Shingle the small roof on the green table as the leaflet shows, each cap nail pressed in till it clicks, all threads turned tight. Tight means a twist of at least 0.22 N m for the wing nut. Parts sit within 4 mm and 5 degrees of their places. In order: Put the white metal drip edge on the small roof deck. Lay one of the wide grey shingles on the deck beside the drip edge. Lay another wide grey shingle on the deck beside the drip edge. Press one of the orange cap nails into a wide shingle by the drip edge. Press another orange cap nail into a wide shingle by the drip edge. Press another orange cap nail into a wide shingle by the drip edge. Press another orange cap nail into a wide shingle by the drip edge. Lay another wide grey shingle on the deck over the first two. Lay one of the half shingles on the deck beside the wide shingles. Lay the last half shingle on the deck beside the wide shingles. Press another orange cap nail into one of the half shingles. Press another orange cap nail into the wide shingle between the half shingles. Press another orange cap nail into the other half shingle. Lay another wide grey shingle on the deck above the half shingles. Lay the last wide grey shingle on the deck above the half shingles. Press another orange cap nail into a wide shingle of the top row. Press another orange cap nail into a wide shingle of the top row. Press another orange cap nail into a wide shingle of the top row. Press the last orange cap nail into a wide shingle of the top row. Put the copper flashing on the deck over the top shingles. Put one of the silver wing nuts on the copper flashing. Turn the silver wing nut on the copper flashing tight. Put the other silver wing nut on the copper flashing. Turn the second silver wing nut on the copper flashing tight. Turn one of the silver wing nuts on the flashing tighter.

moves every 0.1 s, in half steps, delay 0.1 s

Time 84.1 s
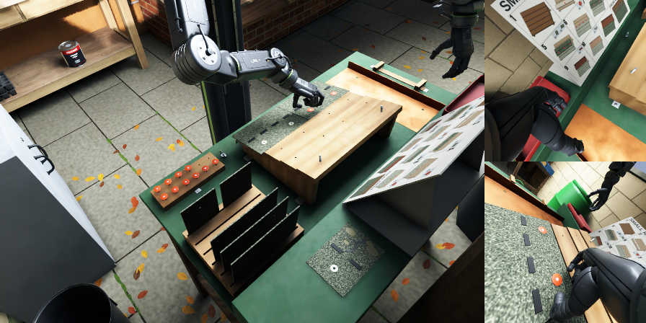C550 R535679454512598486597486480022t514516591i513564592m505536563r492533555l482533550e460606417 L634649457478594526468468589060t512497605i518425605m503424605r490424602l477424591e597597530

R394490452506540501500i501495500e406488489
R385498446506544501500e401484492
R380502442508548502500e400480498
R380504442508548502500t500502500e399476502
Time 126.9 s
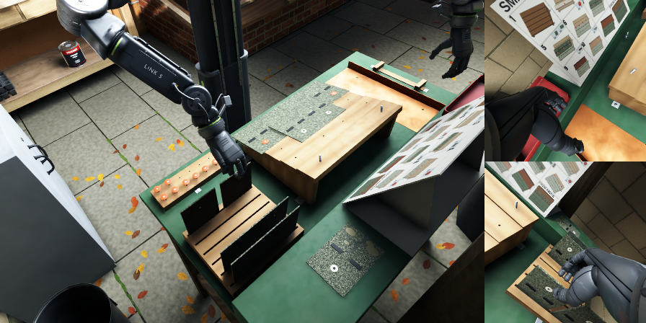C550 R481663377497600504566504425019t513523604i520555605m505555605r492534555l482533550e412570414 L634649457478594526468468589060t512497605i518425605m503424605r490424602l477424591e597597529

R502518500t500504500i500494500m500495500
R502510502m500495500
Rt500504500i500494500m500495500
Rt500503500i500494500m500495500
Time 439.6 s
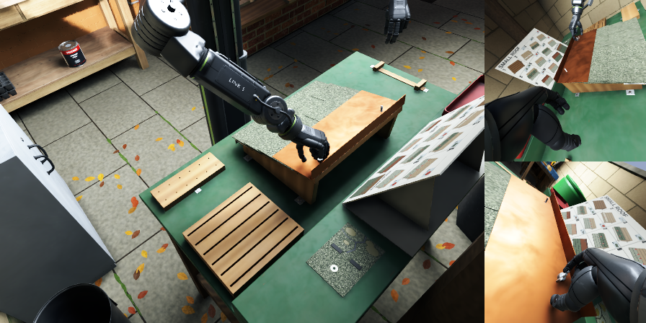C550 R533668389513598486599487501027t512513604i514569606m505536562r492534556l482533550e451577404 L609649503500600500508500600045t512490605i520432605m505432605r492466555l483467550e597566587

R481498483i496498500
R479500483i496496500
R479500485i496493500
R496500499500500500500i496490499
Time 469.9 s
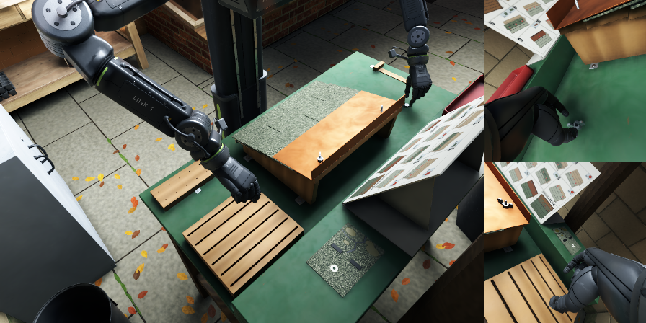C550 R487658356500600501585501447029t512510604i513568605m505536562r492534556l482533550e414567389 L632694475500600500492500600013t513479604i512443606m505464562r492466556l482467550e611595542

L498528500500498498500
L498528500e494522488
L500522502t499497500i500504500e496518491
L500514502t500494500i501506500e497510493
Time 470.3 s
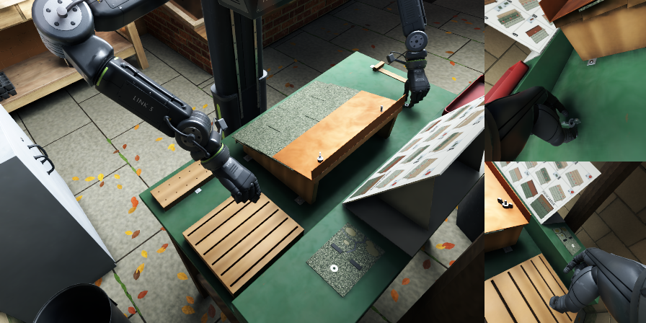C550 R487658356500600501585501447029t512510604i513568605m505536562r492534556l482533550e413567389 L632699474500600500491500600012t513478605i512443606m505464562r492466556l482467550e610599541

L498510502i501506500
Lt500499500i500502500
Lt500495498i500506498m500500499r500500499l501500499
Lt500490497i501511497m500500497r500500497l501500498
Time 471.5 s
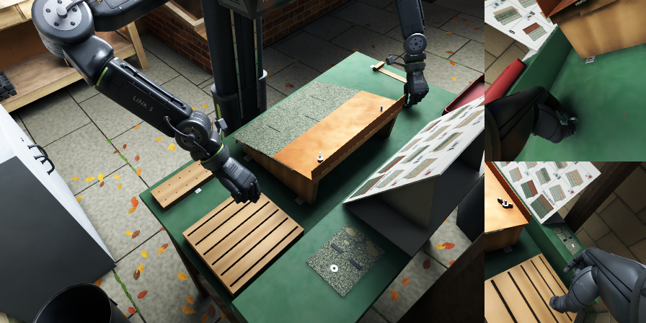C550 R487658356500600501585501447029t512510604i513568605m505536562r492534556l482533550e414567389 L631700475500600500491500600003t513472604i513450605m505463556r492466551l482467546e610600540

L500480502
L500460500t501491497m500499498r500499498l500499499
L496444499
L489440493i501509497l500499499
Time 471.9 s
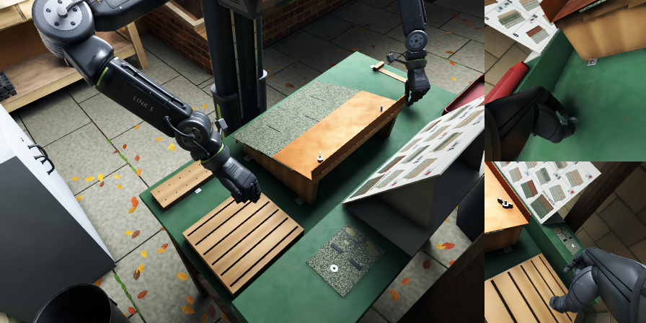C550 R487658356500600501585501447029t512510604i513568605m505536562r492534556l482533550e414567389 L631695474501600501491500600003t513472604i513450605m505462553r492466548l482466544e612594541

L480444487r500499499l500499499
Re500502500 L475450484e521452497
L469452481l500499499e508470512
L459442474500500502500e491484529
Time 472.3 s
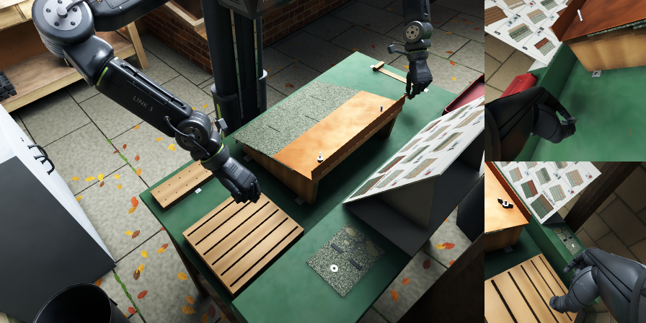C550 R487658355500600501585501447029t512510604i513568605m505536562r492534556l482533550e414567389 L628686472500600500491500600003t513472604i513450605m505462553r492465548l482465543e616586541

L446424465r499499499e486486536
L440406458
L435396453
L430400447498500498500
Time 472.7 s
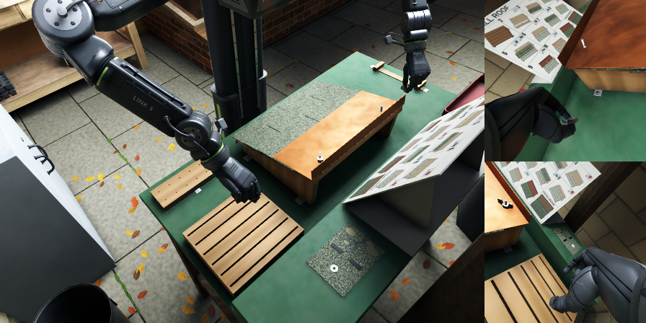C550 R487658356500600501585500447029t512510604i513568605m505536562r492534556l482533550e413567389 L617670464500600500491500600003t513472604i513450605m505462553r491464547l482465543e614583547

L427410443495500497500
L419428433490500492500
L415448423486498489500
L410464418483498486500
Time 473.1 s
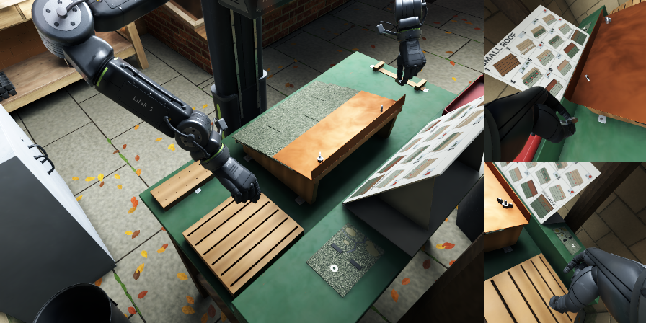C550 R487658356500600501585501447029t512510604i513568605m505536562r492534556l482533550e414567389 L604658452505600495491505599003t513472604i513450605m505462553r491464547l482465543e614585546

L410476416481498485500
L421490425482498488500
L434502438488498491500
L454510459
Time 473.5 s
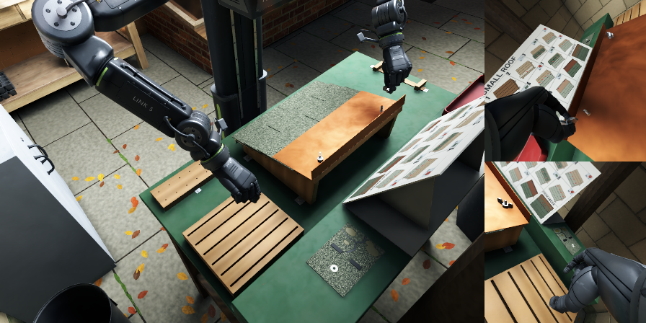C550 R487658355500600501585501447029t512510604i513568605m505536562r492534556l482533550e414567389 L593656440512598487490514599003t513472604i513450605m505462553r491464547l482465543e611600538

L472512477
L488510491498500500500
L494504499
hold
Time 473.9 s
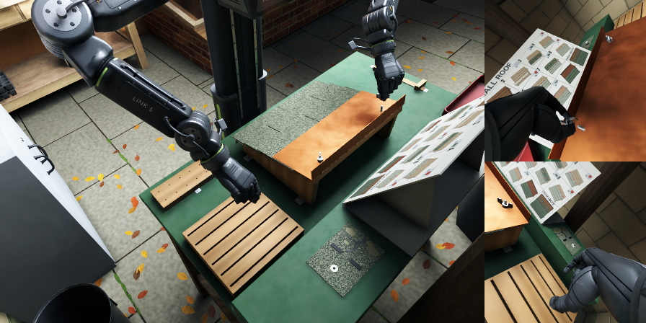C550 R487658355500600501585500447029t512510604i513568605m505536562r492534556l482533550e414567389 L589658437513598486490515598003t513472604i513450605m505462553r491464547l482465543e609605535

hold
hold
L502504502
L502510500
L504518501
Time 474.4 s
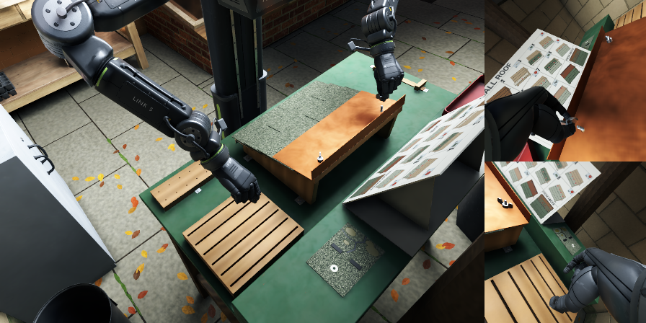C550 R487658355500600501585500447029t512510604i513568605m505536562r492534556l482533550e414567389 L589659437513598486490515598003t513472604i513450605m505462553r491464547l482465543e608605535

L504520499
L504518501t502491498
L502514500
hold
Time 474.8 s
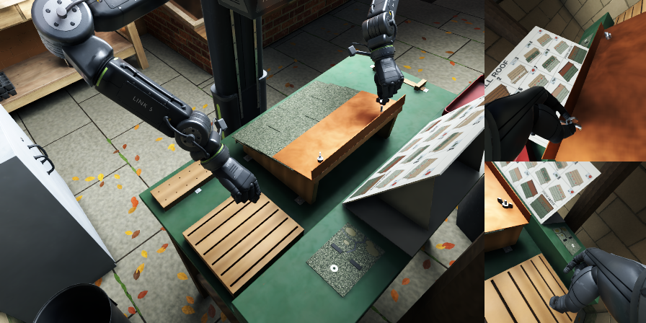C550 R487658355500600501585501447029t512510604i513568605m505536562r492534556l482533550e414567389 L590662436513598486490516598003t513472604i513450605m505462553r491464547l482465543e608606535

hold
Lt500492498i501507498
Lt500494498i501506498
Lt500495498i501505498m500500501r500500501l500500501
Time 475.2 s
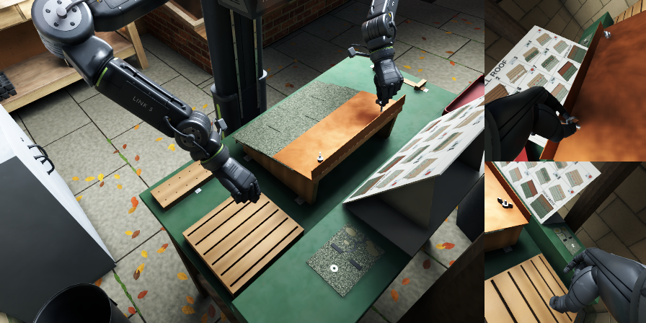C550 R487658355500600501585500447029t512510604i513568605m505536562r492534556l482533550e414567389 L590662436513598486490516598004t513472604i513450605m505462553r491464547l482465543e608606535

Lt501496499
Li500504499m500501502r500500502l501501502
Lt501492498i501508498
L502500502t500489497i501510497r501500500l501500500
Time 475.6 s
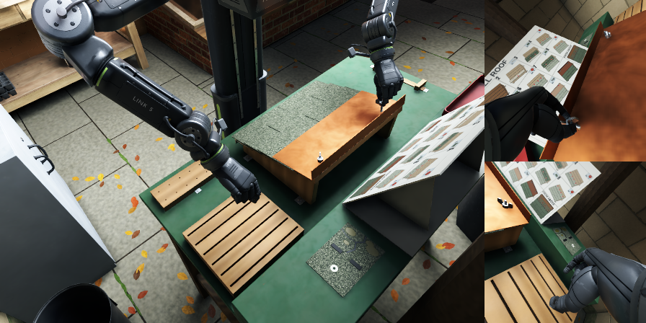C550 R487658355500600501585500447029t512510604i513568605m505536562r492534556l482533550e414567389 L590662436513598486490516598003t514472604i513450605m505463554r491464549l482466544e608606535

L502504502m500499499r500500499
L502506500t500491497i501509497l500499499
L500510500t500493498i501507498
L500510500t500495498i501506498
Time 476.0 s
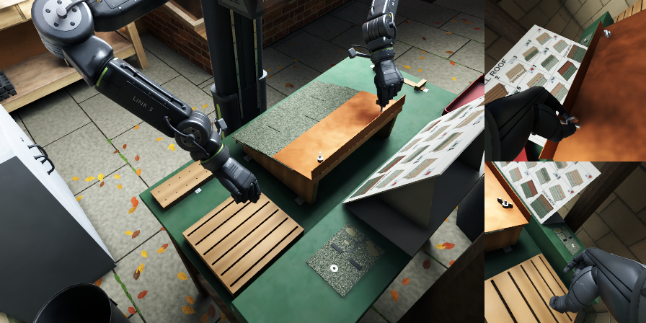C550 R487658355500600501585500447029t512510604i513568605m505536562r492534556l482533550e414567389 L590663436513598486490516598003t513472604i513450605m505462554r491464548l482465544e607607535

L500512500t500495499m500500501r500500501l500501501
L502512500t501496499i501505499m500501502
L502512500t501494499
L502512500i501506498
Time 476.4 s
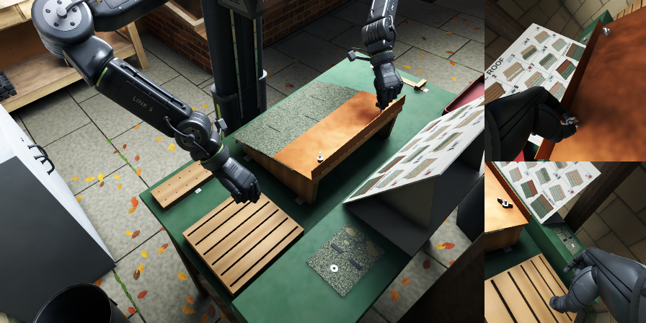C550 R487658355500600501585500447029t512510604i513568605m505536562r492534556l482533550e414567389 L590666436513598486490515598004t513473604i513450606m505463555r491465549l482466544e607608534

L502512500t500495499i500505498
L502510502t500497499i500504499m500500501r500501501l501500501
L500508502t500497499i500503499m500500502r500501502
Lt500498499i500502499m500500503r500501502l501501502
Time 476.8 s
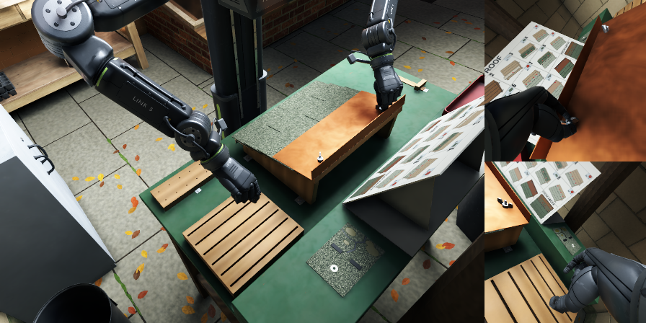C550 R487658355500600501585500447029t512510604i513568605m505536562r492534556l482533550e414567389 L591668436513598486490516598004t513473604i513450605m505463556r492465550l482466545e606609534

L500502502r500500502l500501502
Lt500496499i500503499m500500502r500500502
Lt500492498i501507498r500500501
Lt501489497i502511497m500500498r500500498l500499498
hold
Lt501495499i501505499m500500499r500500499l500500499
Lt500501500i500499500m500500502r500500502l500500501
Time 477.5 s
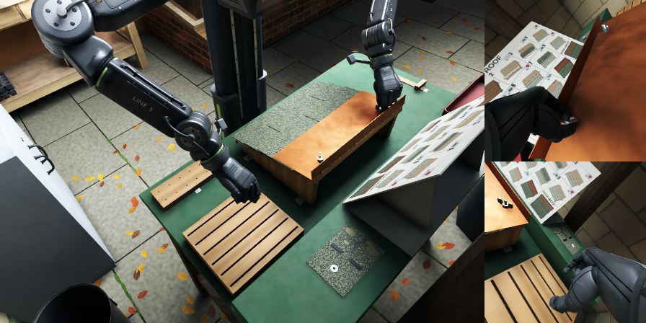C550 R487658355500600501585500447029t512510604i513568605m505536562r492534556l482533550e414567388 L591668436513598486490516598004t513473604i513449605m506464558r492466551l482466546e606609534

Lt500501500i500498500m500500502r500500502
Lt500502500i500498500l500500501
Lt500502500i499498500
Lt500503500i499497500
Lt500509500i499491500m500500502r500500501l500500501
Lt500511500i500488500r500500502l501501502
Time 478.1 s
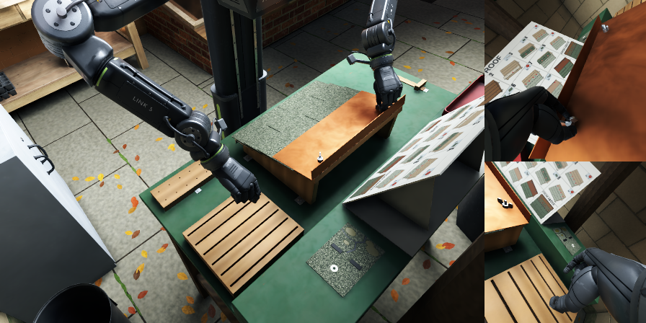C550 R487658355500600501585500447029t512510604i513568605m505536562r492534556l482533550e414567389 L591668436513598486490516598010t513477604i513445605m506464558r492466552l481466547e606609534

Lt500510500m500500503r500501502l501501502
Li500494500m499500503r500500502l501501502
Li500495500m499499504
Li500495500r500500501l500500501
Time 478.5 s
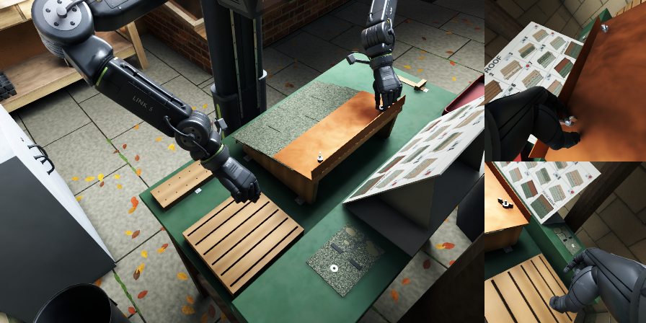C550 R487658356500600501585500447029t512510604i513568605m505536562r492534556l482533550e414567389 L591668436513598485490516598024t513487604i513437605m505464562r492466555l482468550e606609534

Li499495500m500498503
Li499495500
L502498500i499495500
L501498504i499495500
L500496508
L501496513
L501496515i499497499m500500499
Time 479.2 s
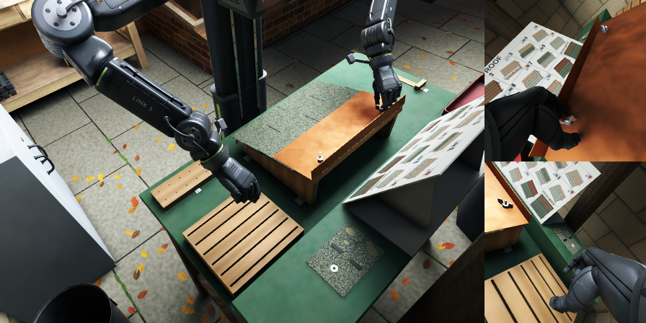C550 R487658355500600501585501447029t512510604i513568605m505536562r492534556l482533550e414567389 L590668437513598486491516598027t513487604i513433606m505463564r492466555l482468550e606608535

L499496514
L497496514500502500500i500501500m500501498
L497496512i501503500
L494498509
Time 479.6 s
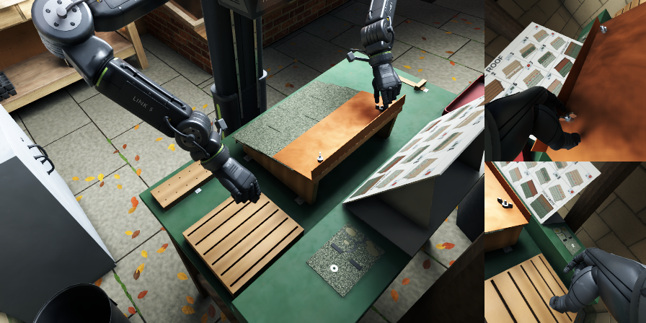C550 R487658355500600501585500447029t512510604i513568605m505536562r492534556l482533550e413567389 L590667439513598486491516598027t513487604i512431605m505463563r492466555l482468550e606607537

L487500503500502500500
L481502504e501502496
L475504513500504500500e500500502
L478506524500504500500
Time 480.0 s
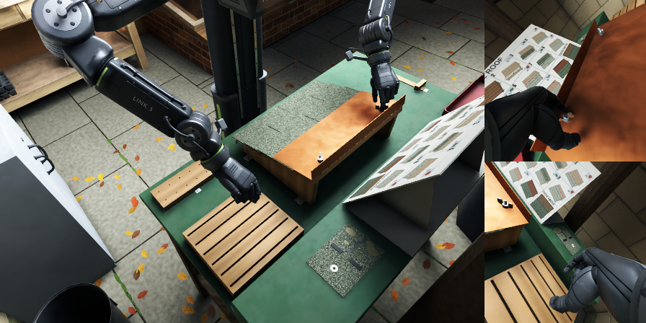C550 R487658355500600501585501447029t512510604i513568605m505536562r492534556l482533550e414567389 L588667439513598486492516598026t513487604i513434605m505464562r492466555l482468550e606607537

L486506534500506500500
L498504536500506500500
L513502536500506498500
L524502530i500504500
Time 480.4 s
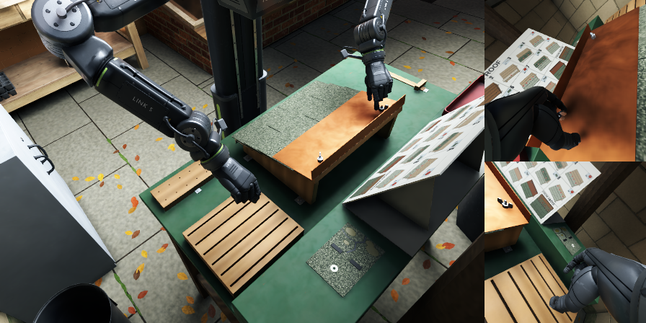C550 R487658355500600501585500447029t512510604i513568605m505536562r492534556l482533550e413567389 L586668444512598485495516599028t513487604i513430605m505464562r492466555l482468550e606604541

L532500523502504500500i500506500
L537496510502504500500
L539494499500506500500i499507500
L534492485500504498500
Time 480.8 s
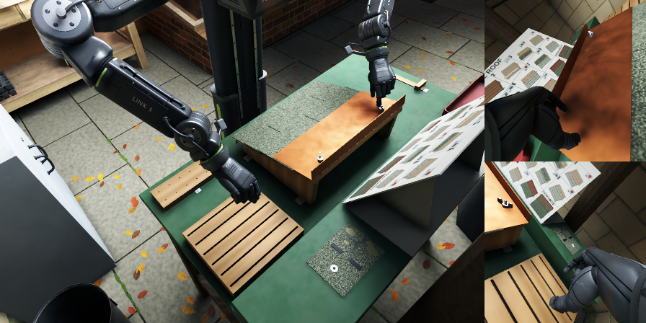C550 R487658356500600501585500447029t512510604i513568605m505536562r492534556l482533550e413567389 L591668447512598486499515599025t513487604i514436605m505464562r492466555l482468550e609600542

L527492473500504498500
L514494466500504498500i498499500
L500496465500504500500i498497501
L487498468500504500500i498495501
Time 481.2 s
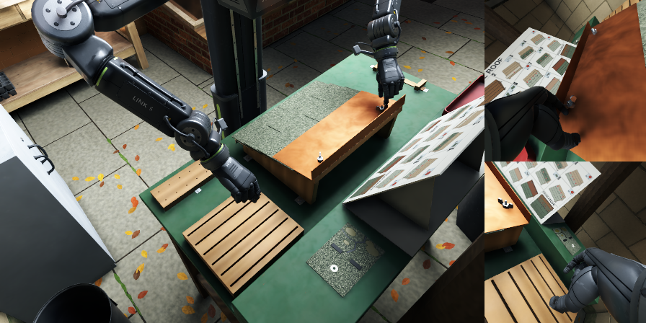C550 R487658356500600501585500447029t512510604i513568605m505536562r492534556l482533550e414567389 L594667443513598485501514599022t513487604i513441605m505464562r492466555l482468550e610600538

L477500474500504500500i499493501
L469502485500506498500i499492500
L464504498i500492500
L464506513500506498500i501494500
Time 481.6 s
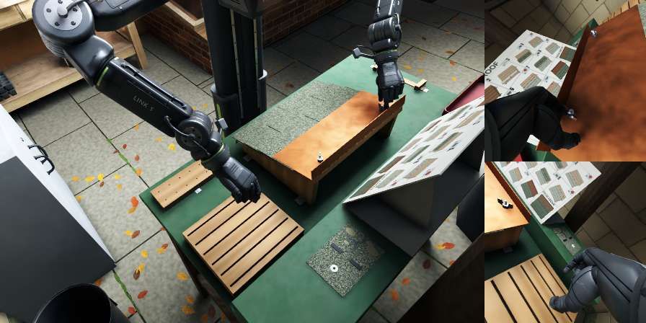C550 R488658355500600501585501447029t512510604i513568605m505536562r492534556l482533550e414567389 L591667439513598485504514599025t513487604i511434606m505464562r492466555l482468550e610603536

L470506524500506500500i501496500
L480506532502506500500
L494504538502506500500i502502500
L508504537i502505500
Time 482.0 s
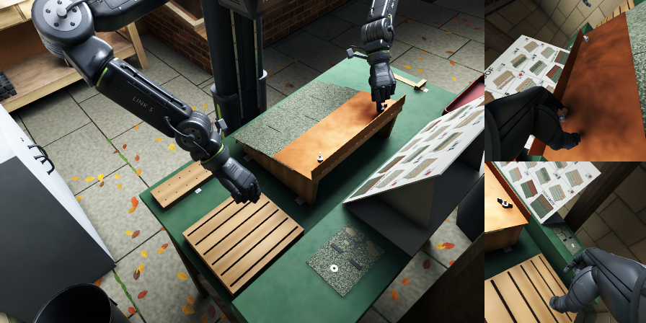C550 R487658355500600501585500447029t512510604i513568605m505536562r492534556l482533550e413567389 L587668442513598485507514599029t513487604i511427605m505464562r492466555l482468550e609602538

L522502532500506500500i502507500
L530498521500506500500i502509500
L537496510500506498500i501511499
L539494499500504498500i500511499
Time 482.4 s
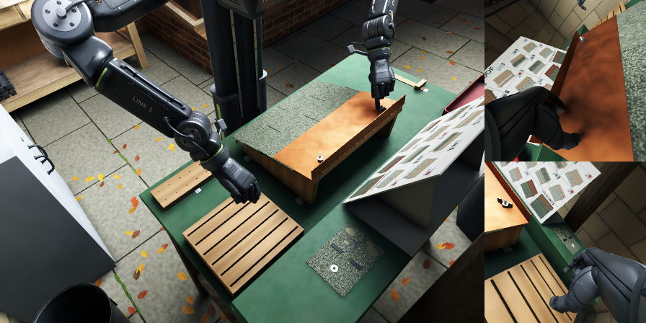C550 R487658355500600501585500447029t512510604i513568605m505536562r492534556l482533550e413567389 L591668447512598485511513599027t513487604i515431605m505464562r492466555l482468550e610598541

L536494486500504498500i499509499
L527492473500504500500
L516492467500504498500
L502494464500504498500i498498501
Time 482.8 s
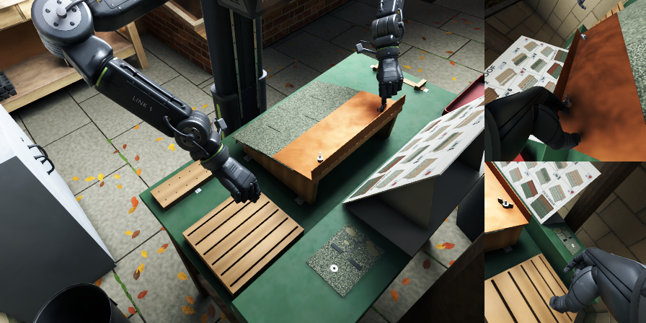C550 R487658356500600501585500447029t512510604i513568605m505536562r492534556l482533550e414567389 L595667444512598485513513598022t513487604i514441604m505464562r492466555l482468550e612597538

L487498466500504498500i498495501
L477500474500504500500i498492501
L469502485500504500500i498490501
L466504496502504500500i498488501
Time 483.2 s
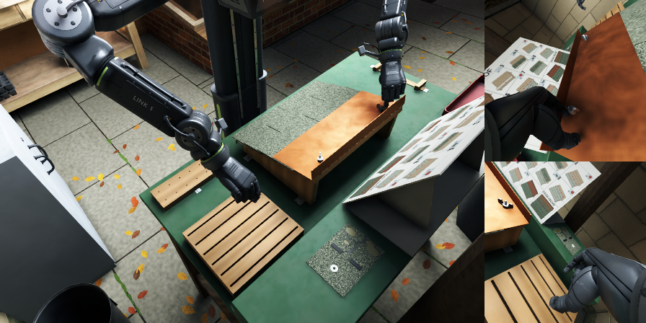C550 R487658356500600501585501447029t512510604i513568605m505536562r492534556l482533550e414567389 L593667439513598485516513598022t513487604i512441604m505464562r492466555l482468550e613599535

L463506510502506498500i499489501
L468508522i500491500
L480506532500506498500i501497500
L496504538500506500500
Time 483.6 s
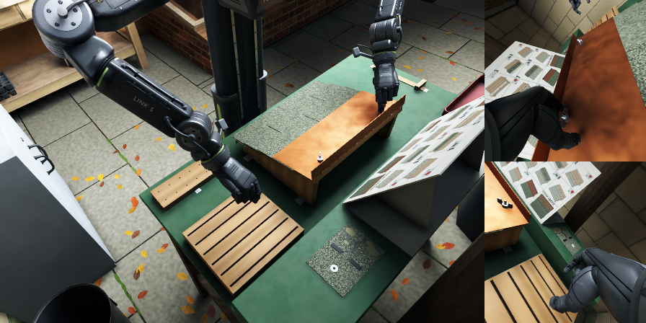C550 R487658355500600501585501447029t512510604i513568605m505536562r492534556l482533550e413567389 L588668441513598486519512598029t513487604i510428605m505464562r492466555l482468550e611600536

L510504537500506500500i502504501
L522502530500506500500i502507501
L530500521i502509500
L537496510502504498500i501511500
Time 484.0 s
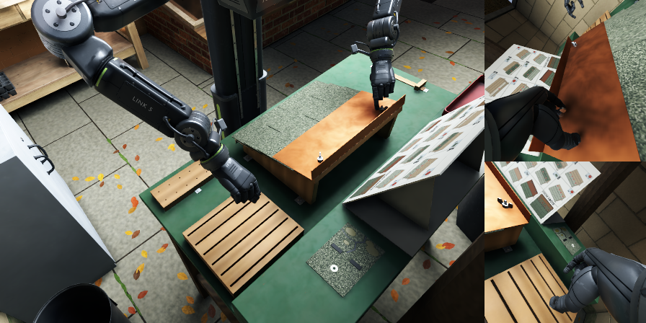C550 R487658355500600501585500447029t512510604i513568605m505536562r492534556l482533550e413567389 L590668446512598485522512597030t513487604i513426606m505464562r492466555l482468550e612596539

L540494497502504498500i500512499
L536492484500506498500i500511499
L527492473i499507499
L516494467500504500500
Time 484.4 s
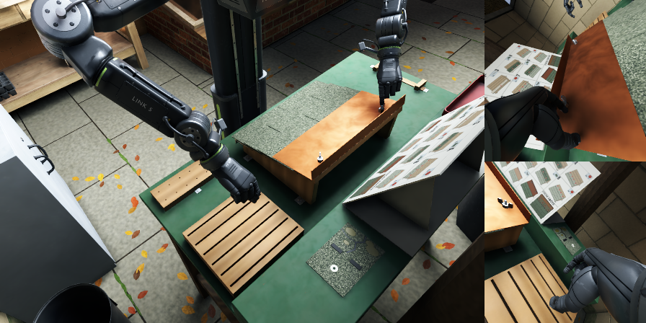C550 R487658356500600501585500447029t512510604i513568605m505536562r492534556l482533550e414567389 L596667445513598485526511596023t513487604i514440605m505464562r492466555l482468550e614594537

L502494466500504500500i498499500
L489496467500504498500i498496501e507510467
L477500474500504498500i498493501
L469502485500504498500i498491501
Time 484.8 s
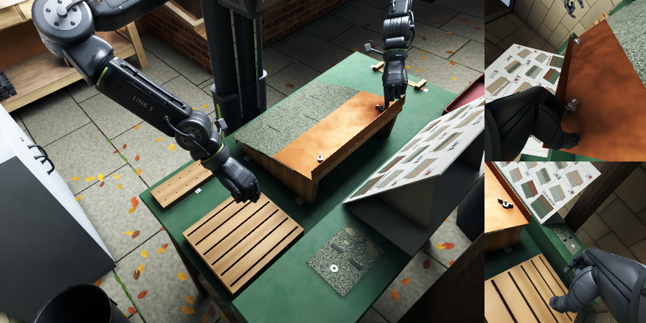C550 R487658356500600501585500447029t512510604i513568605m505536562r492534556l482533550e414567389 L595667440512598485528511596021t513487604i513443604m505464562r492466555l482468550e616595533

L464504496500506500500i499489501
L465506509502506500500i499488501
L470508522502506498500i500490501
L478506532502506498500
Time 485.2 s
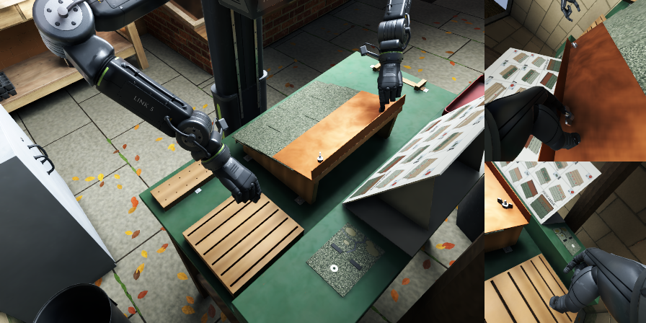C550 R487658355500600501585501447029t512510604i513568605m505536562r492534556l482533550e413567389 L590668440512598486531510595028t513487604i511430605m505464562r492466555l482468550e615597532

L494504538500506498500
L508504537500506500500i502503500
L522502532500506500500i503506500
L530500521i503508500
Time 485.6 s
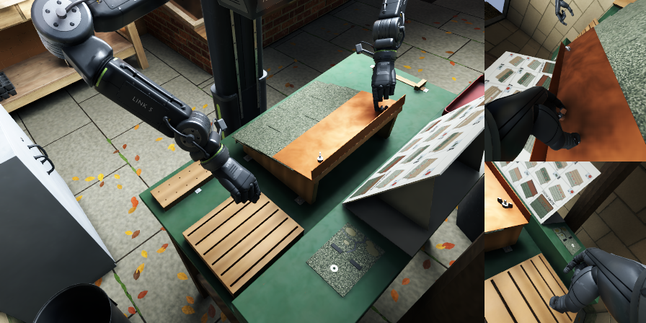C550 R487658355500600501585500447029t512510604i513568605m505536562r492534556l482533550e413567389 L590668445513598485534510594030t513487604i511425605m505464562r492466555l482468550e615594536

L537496510500504500500i502510500
L538494496500504498500i500511500
L536492484500506498500i500512499
L527492473i499509499
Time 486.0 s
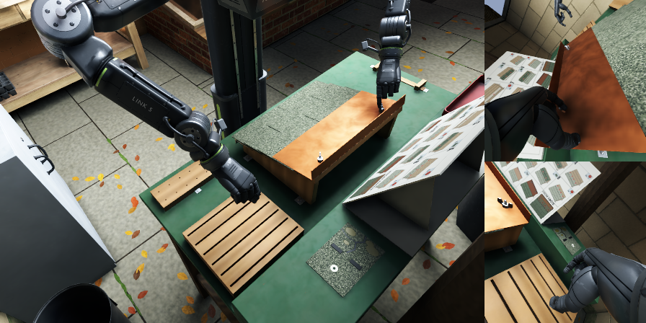C550 R487658356500600501585500447029t512510604i513568605m505536562r492534556l482533550e413567389 L595668446512598485537509593025t513487604i515435605m505464562r492466555l482468550e617590535

L516492467500504498500
L502494464500504500500
L489496467500504498500i498497501
L479500475500504500500i498494501
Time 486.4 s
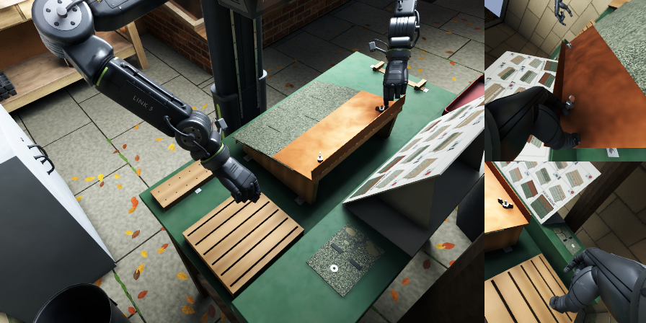C550 R487658356500600501585500447029t512510604i513568605m505536562r492534556l482533550e414567389 L597667441512598485539509592021t513487604i514443604m505464562r492466555l482468550e618591531

L476502486500504498500i498491501
L479502495i498490501
Li498488501
Li499487501
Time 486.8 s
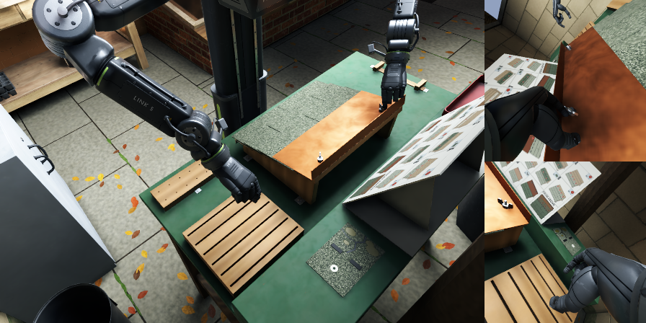C550 R488658356500600501585501447029t512510604i513568605m505536562r492534556l482533550e414567389 L594667439513598485541509591022t513487604i512441605m505464562r492466555l482468550e618592529

Li499487501
Li500491500
hold
Li502498500
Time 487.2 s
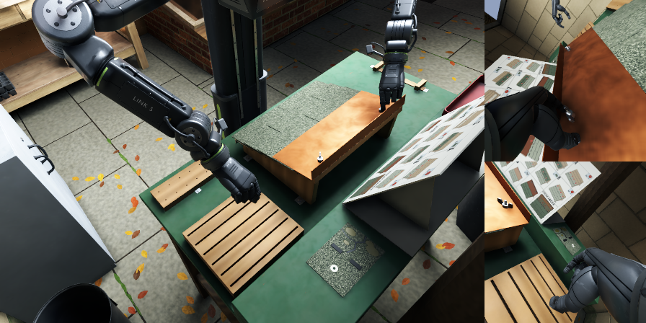C550 R487658355500600501585500447029t512510604i513568605m505536562r492534556l482533550e413567389 L593667439513598485541508591028t513487604i511429605m505464562r492466555l482468550e618593529

Li502500500
L495500503i502502500
L493500505i502503500
L488502506i502503500
